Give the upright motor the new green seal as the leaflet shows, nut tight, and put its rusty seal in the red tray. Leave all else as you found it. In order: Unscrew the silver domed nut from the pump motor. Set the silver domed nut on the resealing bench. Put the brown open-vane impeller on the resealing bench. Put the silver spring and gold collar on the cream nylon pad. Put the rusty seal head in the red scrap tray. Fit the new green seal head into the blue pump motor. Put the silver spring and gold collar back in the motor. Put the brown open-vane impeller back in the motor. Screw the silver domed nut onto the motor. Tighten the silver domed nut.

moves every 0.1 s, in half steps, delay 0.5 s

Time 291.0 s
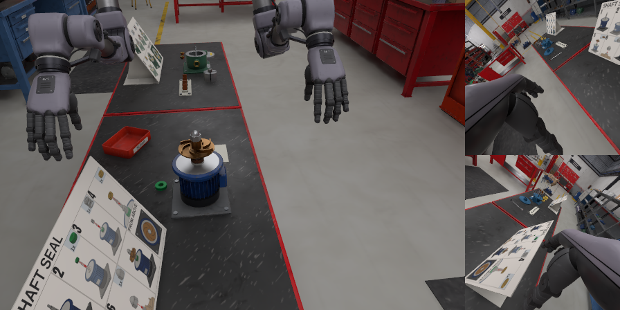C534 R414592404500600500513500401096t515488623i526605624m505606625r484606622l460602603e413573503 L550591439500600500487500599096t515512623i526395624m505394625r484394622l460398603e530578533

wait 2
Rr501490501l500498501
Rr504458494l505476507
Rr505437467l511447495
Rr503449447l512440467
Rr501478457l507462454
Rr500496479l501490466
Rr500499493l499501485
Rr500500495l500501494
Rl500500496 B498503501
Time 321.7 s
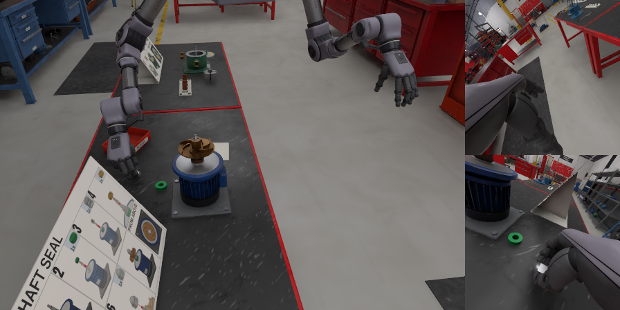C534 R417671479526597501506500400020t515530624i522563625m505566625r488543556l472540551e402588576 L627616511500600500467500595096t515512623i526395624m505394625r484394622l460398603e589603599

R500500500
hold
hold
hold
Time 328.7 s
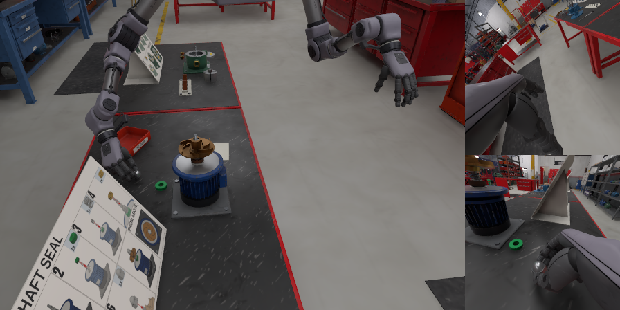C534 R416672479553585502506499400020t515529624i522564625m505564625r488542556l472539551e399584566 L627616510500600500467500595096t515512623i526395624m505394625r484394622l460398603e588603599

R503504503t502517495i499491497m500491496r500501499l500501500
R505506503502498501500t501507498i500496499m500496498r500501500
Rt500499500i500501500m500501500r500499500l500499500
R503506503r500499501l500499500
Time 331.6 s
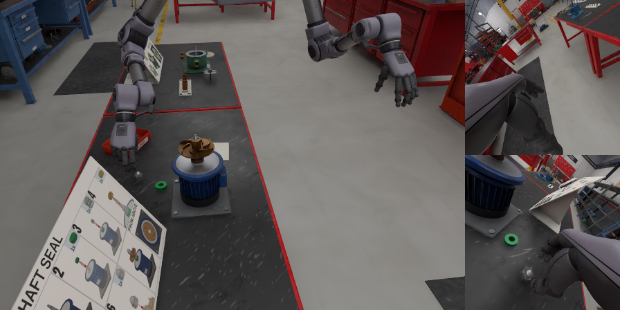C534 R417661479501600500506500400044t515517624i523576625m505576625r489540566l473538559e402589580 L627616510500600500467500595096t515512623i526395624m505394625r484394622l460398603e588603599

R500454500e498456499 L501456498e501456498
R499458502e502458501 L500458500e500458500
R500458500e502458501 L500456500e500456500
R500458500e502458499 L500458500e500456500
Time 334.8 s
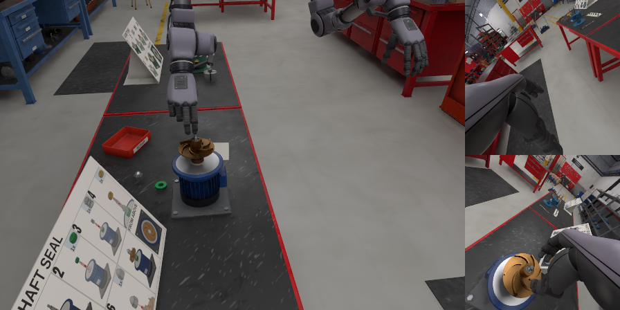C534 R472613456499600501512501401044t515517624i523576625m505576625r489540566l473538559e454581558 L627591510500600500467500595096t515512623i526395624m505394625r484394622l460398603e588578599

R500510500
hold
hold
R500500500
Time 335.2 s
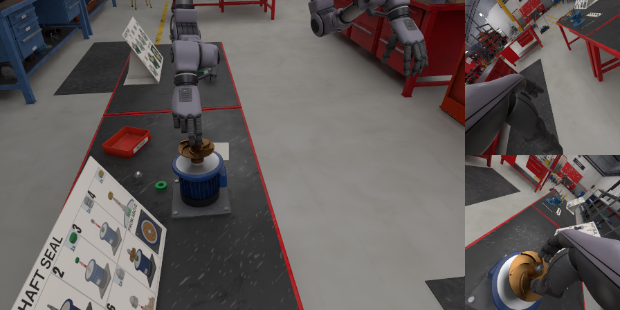C534 R473622456499600501513501401044t515517624i523576625m505576625r489540566l473538559e457581558 L627591510500600500467500595096t515512623i526395624m505394625r484394622l460398603e588578599

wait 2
Rt500503500i500497500m500497500
Rt500506500i499494500m500493500
Rt500509500i499491500m500490500
Rt500511500i499490500m500489500
Rt500510500i499490500m500495500
Rt500504501i500499500m500494500
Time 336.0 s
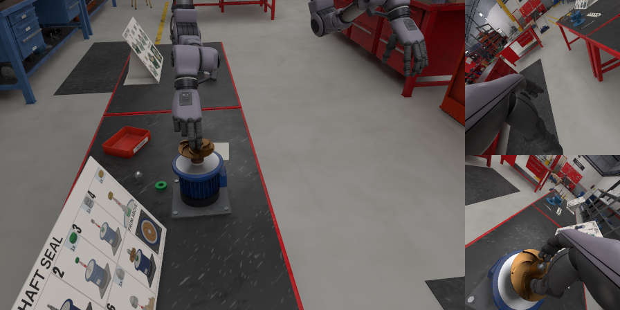C534 R473624456499600501513501401044t515517624i523576625m505576625r489540566l473538559e457581559 L627591510500600500467500595096t515512623i526395624m505394625r484394622l460398603e588578599

Rt501503499i500497499m500496498
Rt502517494i499490496m500490495r500501498l500500498
Rt503529488i499483495m500485493r500500497
Rt502523492i499487496m500488495r500500497l500500497
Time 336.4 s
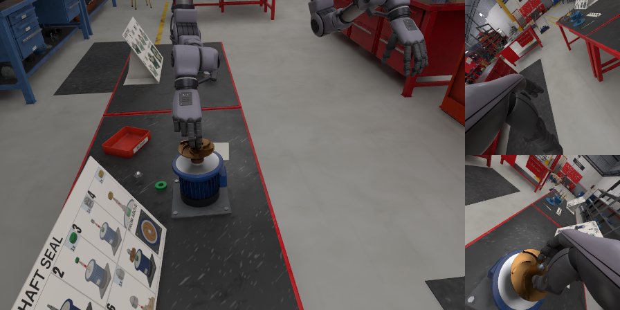C534 R473624456499600501513501401026t515526624i522568625m505567626r489540566l473538559e457581559 L627591510500600500467500595096t515512623i526395624m505394625r484394622l460398603e588578599

R500492500r500500497
R500478500t503522492i499487496r500500497l500500498
R500460500t503523491i499486495m500487494r500500497l500500498
R500444500t504527489i499484494m500486493r500500497l500500498
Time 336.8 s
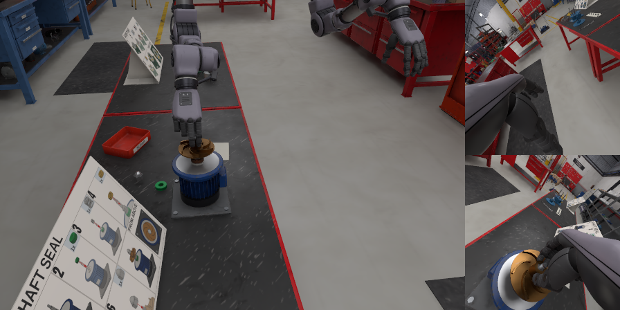C534 R474624455499600501513501401021t515528624i522566625m505564625r489540566l473538559e457581559 L627591510500600500467500595096t515512623i526395624m505394625r484394622l460398603e588578599

R500442500t504530488i499482494m500484493r500501497l500500498
R500448500t504531486i498481493m500483492r500501497l500501498
R494454509l500501498
R485462527r500501498l500501498
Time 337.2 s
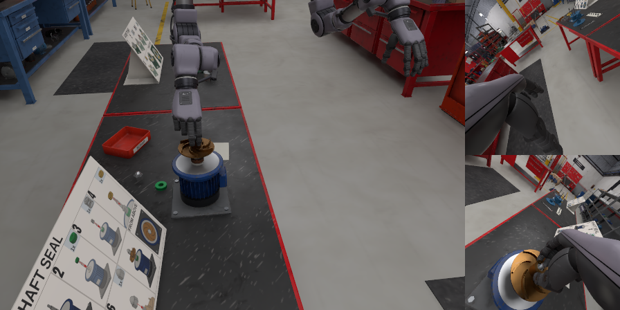C534 R473622456499600501513501401020t514530624i522566625m505564625r489540561l473538556e457581559 L627591510500600500467500595096t515512623i526395624m505394625r484394622l460398603e588578599

R473476549
R463492571
R456510583r500501500l500501499
R455530585
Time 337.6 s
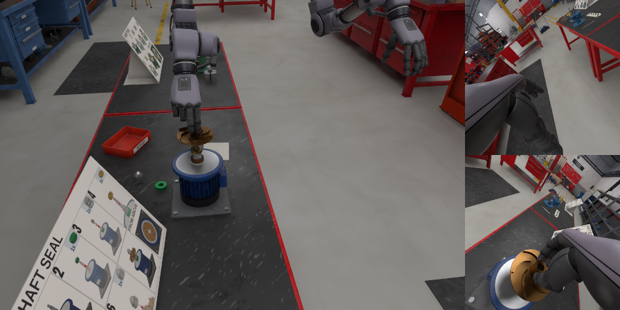C534 R474612456499600500513500401019t515530624i522565625m505563625r488541558l473538553e457581557 L627591510500600500467500595096t515512623i526395624m505394625r484394622l460398603e588578599

R459550578
R463566569
R467580562
R472588553
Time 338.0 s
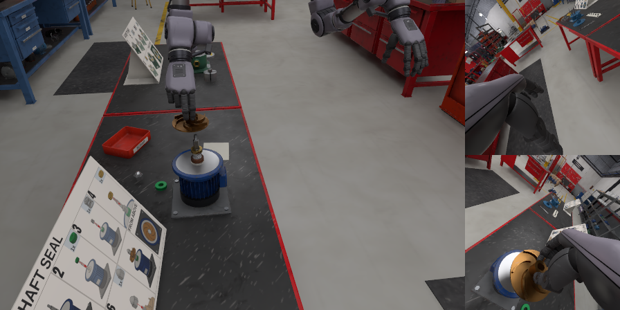C534 R469607465499600500513500401019t515530623i522566625m505563625r488542556l473539552e450582565 L627591510500600500467500595096t515512623i526395624m505394625r484394622l460398603e589578599

R479592542
R484596531
R488600524
R489602518
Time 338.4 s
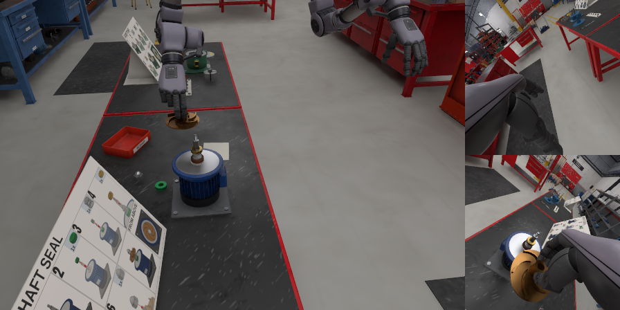C534 R460617482499600500513500401019t515530623i522566625m505563625r488543556l472540551e437582583 L627591511500600500467500595096t515512623i526395624m505394625r484394622l460398603e589578599

R492600514
R496588509
R497576503
R498560499
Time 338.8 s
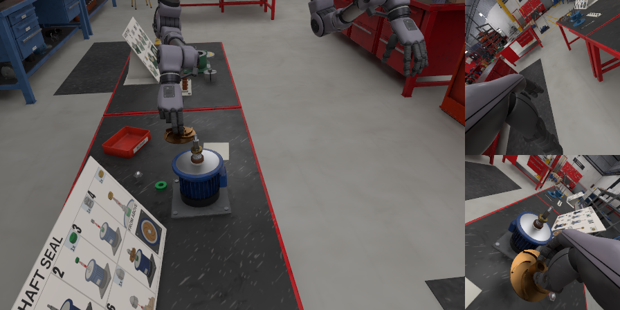C534 R455636491499600501513501401019t515530623i522566625m505563625r488543556l472540551e435580594 L627591511500600500467500595096t515512623i526395624m505394625r484394622l460398603e588578599

R500548500
R500532500
R500518500
hold
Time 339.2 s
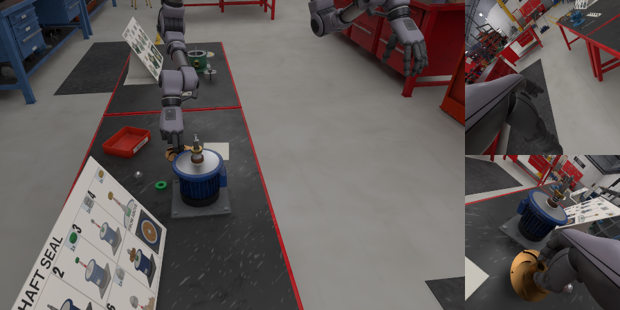C534 R453658495499600501513501401019t515530623i522566625m505563625r488543556l472540551e439581593 L627591511500600500467500595096t515512623i526395624m505394625r484394622l460398603e588578599

hold
hold
hold
Rt503525490i499485495m500487494
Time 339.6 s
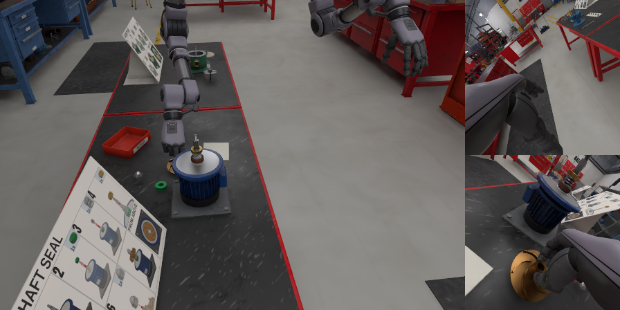C534 R453669495499600501513501401019t515530623i522566625m505563625r488543556l472540551e442583589 L627591511500600500467500595096t515512623i526395624m505394625r484394622l460398603e588578599

R499500498t501510497i500494498m500495498
R499500498500498500500t500499500i500501500m500501500
hold
R500498500i500501500m500501500
R499496502t500501500i500501500m500501500
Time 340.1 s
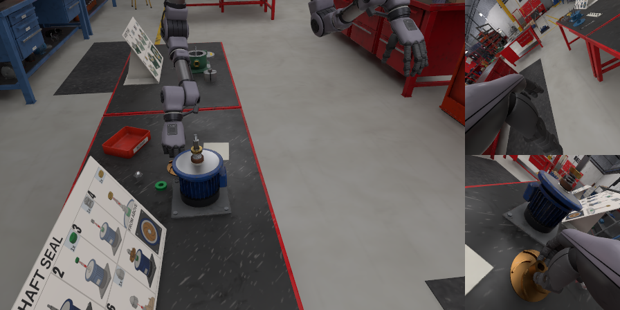C534 R453670495499600501513501401019t515530623i522566625m505563625r488543556l472540551e443583589 L627591511500600500467500595096t515512623i526395624m505394625r484394622l460398603e588578599

R500484500500502500500t500499500i500503500m500502500
R500468500t500494500i501506500m500507500r500499502l500499502
R500446500t500490500i501509500m500510500r500499505l500499504
R502430499t500490500i501508500m500510500r500499505l500499505
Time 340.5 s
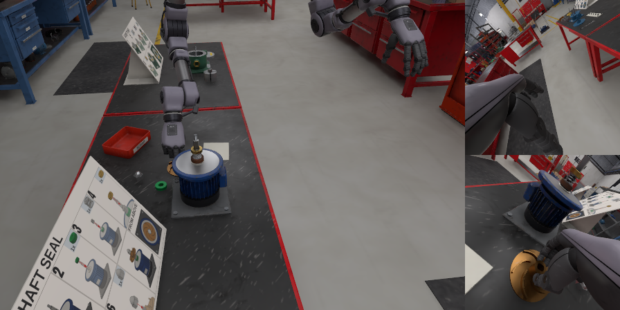C534 R453670495499600500514501401023t515527624i522567625m505565625r488543556l472540551e442583589 L627591510500600500467500595096t515512623i526395624m505394625r484394622l460398603e588578599

R504410491i500504500r500499506l500499505
R508400484m500502500r500499505l500499504
R512394476r500499504l500499503
R516398469
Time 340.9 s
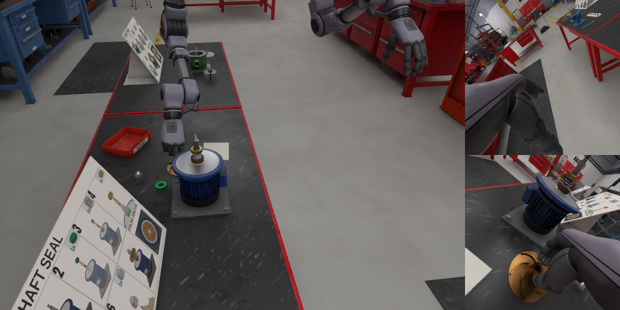C534 R453666494499600500513500401028t515526624i523570625m505568625r488542556l472540551e441582590 L627591510500600500467500595096t515512623i526395624m505394625r484394622l460398603e588578599

R523400459l500500501
R526406449
R532414442
R534420434
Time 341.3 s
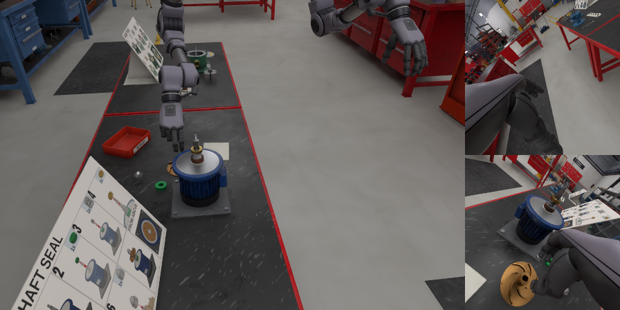C534 R454649493499600500513500401046t514516624i523577625m505577625r489541564l473538557e437581594 L627591510500600500467500595096t515512623i526395624m505394625r484394622l460398603e589578599

R540430426
R542442420
R544460418
R541478422
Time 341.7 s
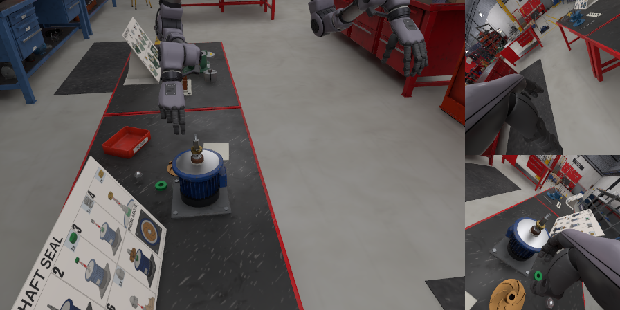C534 R458628485499600500513500401046t514516624i523577625m505577625r489540566l473538559e437582588 L627591510500600500467500595096t515512623i526395624m505394625r484394622l460398603e588578599

R535502437
R524522457
R511544480
R504556493
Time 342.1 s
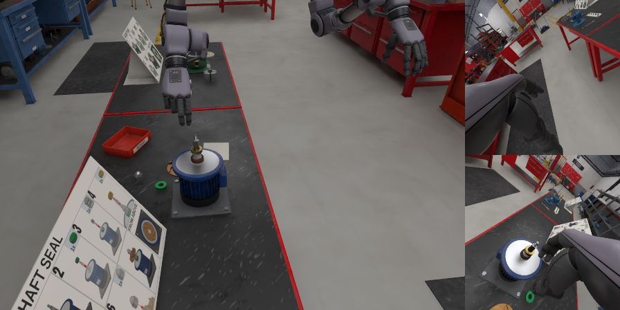C534 R466613470500600500513501401046t514516624i523577625m505577625r489540566l473538559e447583571 L627591510500600500467500595096t515512623i526395624m505394625r484394622l460398603e588578599

R500564500
R500564500
R500560500
R499556502
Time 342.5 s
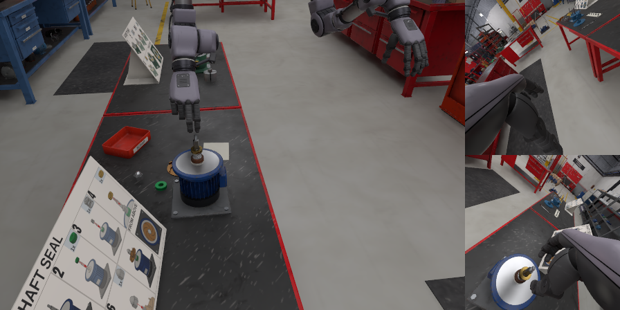C534 R473611457499600501513501401046t514516624i523577625m505577625r489540566l473538559e456581558 L627591510500600500467500595096t515512623i526395624m505394625r484394622l460398603e588578599

R498542501
R500526500
R500512500
R500506500
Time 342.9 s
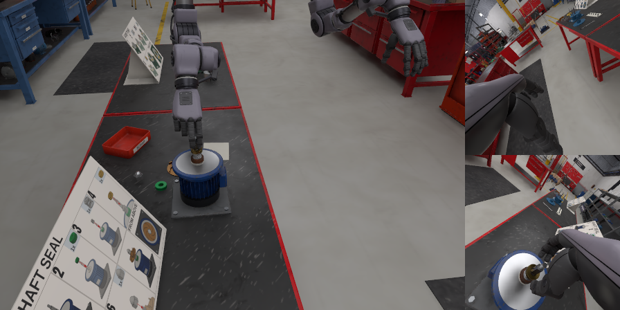C534 R474625455499600501513501401046t514516624i523577625m505577625r489540566l473538559e457581559 L627591510500600500467500595096t515512623i526395624m505394625r484394622l460398603e588578599

hold
hold
hold
Rt501503501i500497500m500496500
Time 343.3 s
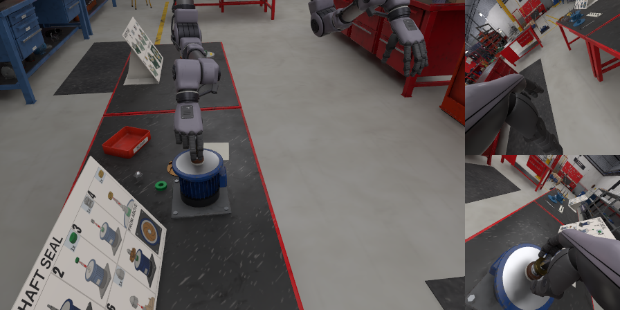C534 R474634456499600501513501401046t514516624i523577625m505577625r489540566l473538559e458581559 L627591510500600500467500595096t515512623i526395624m505394625r484394622l460398603e588578599

Rt501507501i499493500m500493500
Rt500510500i499490500m500490500
Rt500511500i499489500m500489500
Rt500510500i499493500m500495500
Rt500504500i500495500m500495500
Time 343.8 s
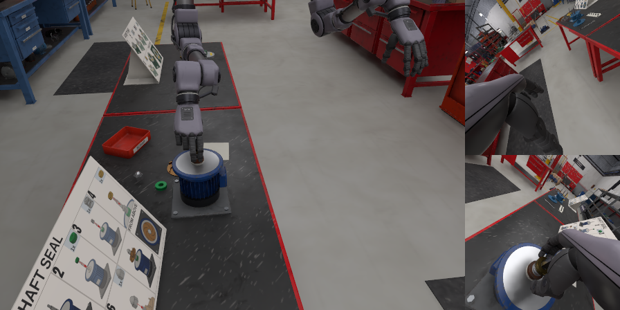C534 R474635456499600500513501401046t514516624i523577625m505577625r489540566l473538559e458581559 L627591510500600500467500595096t515512623i526395624m505394625r484394622l460398603e588578599

Rt500502499i500498499m500498499
Rt501510496i500494498m500494497r500500498l500500499
Rt502519494i499490497m500491496r500500497l500500497
Rt502520493i499489497m500490496
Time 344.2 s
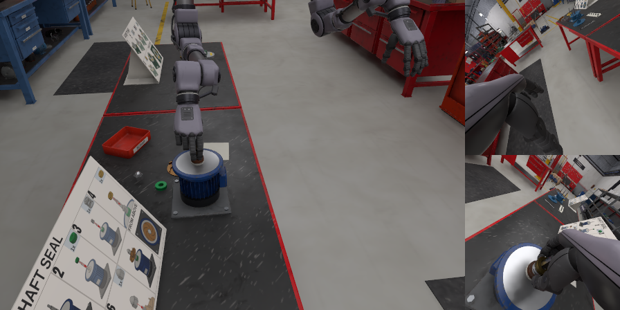C534 R474635456499600500513501401027t515525624i522568625m505567626r489540566l473538559e458581559 L627591510500600500467500595096t515512623i526395624m505394625r484394622l460398603e588578599

R500490500r500500497
R500476500t502519494i499489497r500500497l500500498
R500458500t501516496i499490497m500492497l500500498
R500446500t501512497i499492498m500493498r500501497l500500498
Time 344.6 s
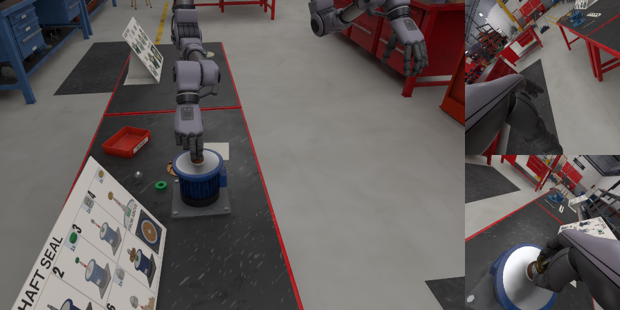C534 R474635455499600500513501401021t515528624i522565625m505564625r489540565l473538559e458581559 L627591510500600500467500595096t515512623i526395624m505394625r484394622l460398603e588578599

R500438500t502515496i499491497l500501498
R500438500t502518495i499490497m500492497r500501497l500501498
R502438501t502520494i499489497m500491496l500501498
R501438502500498500500r500501498l500501498
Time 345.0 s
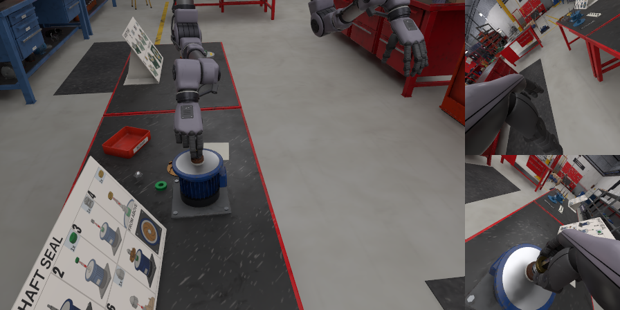C534 R474632456499600500513500401019t515530624i522565625m505563625r489540561l473538556e458581559 L627591510500600500467500595096t515512623i526395624m505394625r484394622l460398603e588578599

R501448513500496500500
R501466527500494500500r500501499l500501499
R502492548502494501500
R505518569502492499500
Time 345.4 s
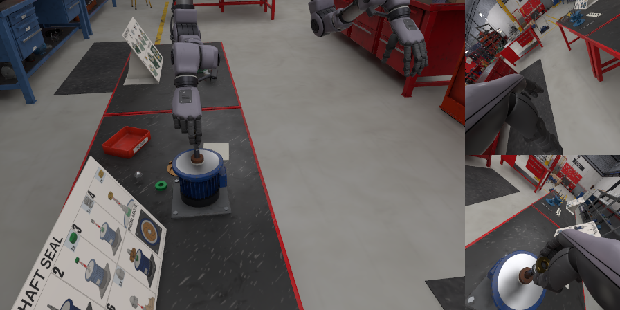C534 R474620456499600500513500401020t515529624i522565625m505563625r488541558l473538553e457581559 L627591510500600500467500595096t515512623i526395624m505394625r484394622l460398603e588578599

R505540582501490498500
R503558590500488500500
R504568588500488500500
R504576586500488500500
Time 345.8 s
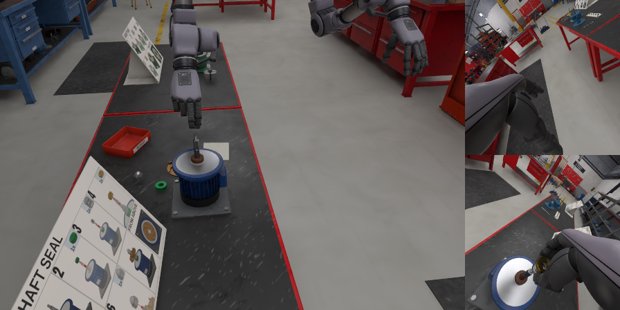C534 R474610458499600500515500401019t515529624i522565625m505563625r488542556l472540551e456581560 L627591510500600500467500595096t515512623i526395624m505394625r484394622l460398603e588578599

R504578580500488500500
R503580575502488499500
R503584575502488499500
R504586571500488500500
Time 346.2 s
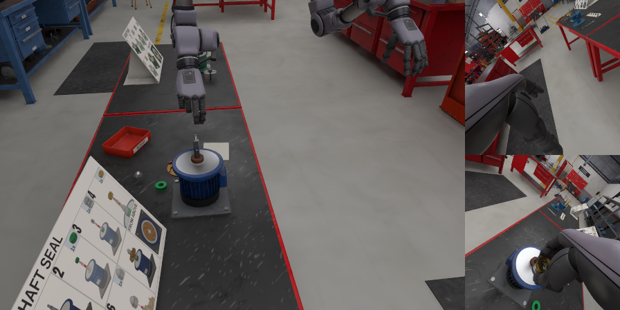C534 R475617474499600500522500402019t515529624i522565625m505563625r488543556l472540551e455584575 L627591510500600500467500595096t515512623i526395624m505394625r484394622l460398603e588578599

R503590569500486500500
R502592563500486500500
R502590554500488500500
R502588546501490498500
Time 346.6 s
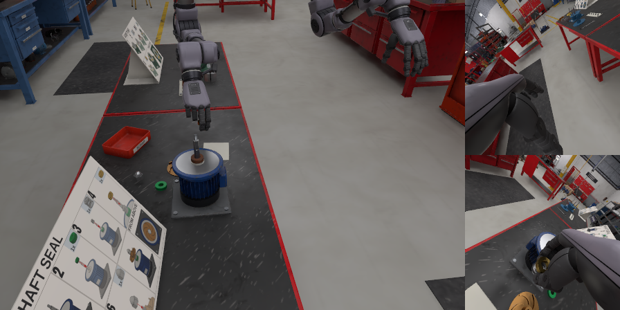C534 R476633491499600500530501405019t515529624i522565625m505563625r488543556l472540551e454583593 L627591510500600500467500595096t515512623i526395624m505394625r484394622l460398603e588578599

R502578533501492498500
R500564516498494499500
R500550506500496500500
R499534502500498500500
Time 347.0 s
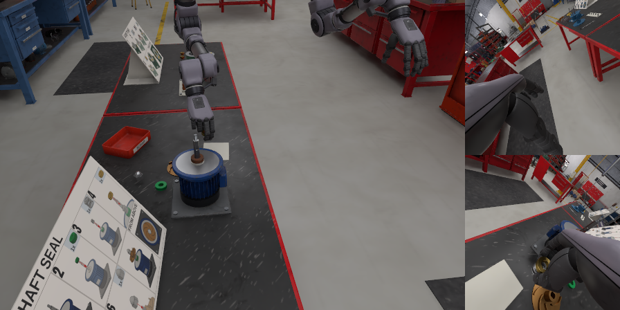C534 R476651505499600501539501408019t515529624i522565625m505563625r488543556l472540551e454581603 L627591510500600500467500595096t515512623i526395624m505394625r484394622l460398603e588578599

R498520499
hold
R500500500
hold
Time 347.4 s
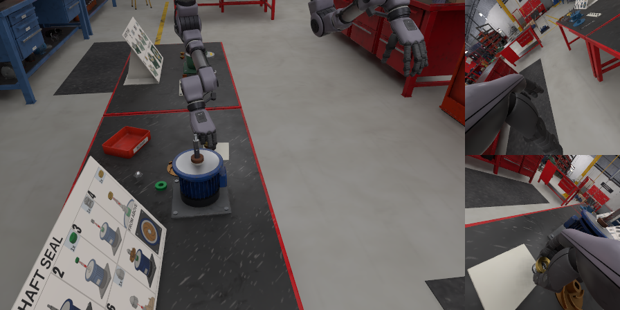C534 R477668513500600500545501411019t515529624i522565625m505563625r488543556l472540551e454581603 L627591510500600500467500595096t515512623i526395624m505394625r484394622l460398603e588578599

hold
Rt501510497i500494498m500495498
R500500500500498500500t500499500i500499500m500499500
Ri500501500m500501500
